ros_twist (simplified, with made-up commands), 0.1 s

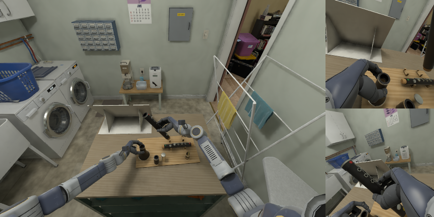R 600 -26 252, 6 85 -52, 99 -1 11, 22, tips 18 28 124, 21 66 126, 4 64 125, -13 62 121, -27 60 109. L 565 87 100, 15 -75 -64, -98 -20 0, 30, tips 15 -21 124, 24 -65 126, 7 -67 125, -10 -43 56, -22 -42 51. Base. Head -5 42. Camera 119 -6 835, 74 -6 -67, -9 -100 0

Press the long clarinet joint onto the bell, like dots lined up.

right_twist: {linear: {x: -0.008, y: 0.029, z: 0.033}, angular: {x: 0.16, y: 0.07, z: 0.06}}
right_gripper: {position: 0.006}
right_thumb: {thumb_x: 0.000, thumb_y: 0.000, thumb_z: 0.000}
right_index: {index_x: 0.000, index_y: 0.000, index_z: 0.000}
right_middle: {middle_x: 0.000, middle_y: 0.000, middle_z: 0.000}
right_ring: {ring_x: 0.000, ring_y: 0.000, ring_z: 0.000}
right_little: {little_x: 0.000, little_y: 0.000, little_z: 0.000}
left_twist: {linear: {x: -0.027, y: 0.001, z: 0.007}, angular: {x: -0.01, y: -0.02, z: -0.68}}
left_gripper: {position: 0.016}
left_thumb: {thumb_x: -0.010, thumb_y: 0.030, thumb_z: 0.010}
left_index: {index_x: 0.001, index_y: -0.010, index_z: 0.010}
left_middle: {middle_x: -0.003, middle_y: -0.019, middle_z: 0.009}
left_ring: {ring_x: 0.000, ring_y: 0.000, ring_z: 0.000}
left_little: {little_x: 0.000, little_y: 0.000, little_z: 0.000}
cmd_vel: {linear: {x: 0.000, y: 0.000}, angular: {z: 0.00}}
head: {pan: 0.00, tilt: 0.00}
